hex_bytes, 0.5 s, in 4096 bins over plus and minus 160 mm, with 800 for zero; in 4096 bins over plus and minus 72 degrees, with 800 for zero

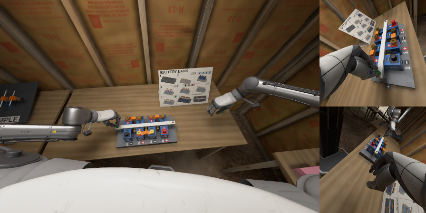R 342 568 346, 0 100 0, -99 0 -11, 28, tips 15 28 134, 26 72 136, 7 73 135, -11 44 71. L -276 609 287, 0 100 0, -79 0 -62, 0, tips 17 -43 135, 26 -58 136, 7 -60 135, -11 -44 71. Base. Head 5 55. Camera 761, 0 82 57, 100 0 0

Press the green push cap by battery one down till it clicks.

800800800800800800BB18008008008008008008008008008008008008048038A2800800800FED8296A77627D68B37B97ED89E7B08007FF7E1800800800800800
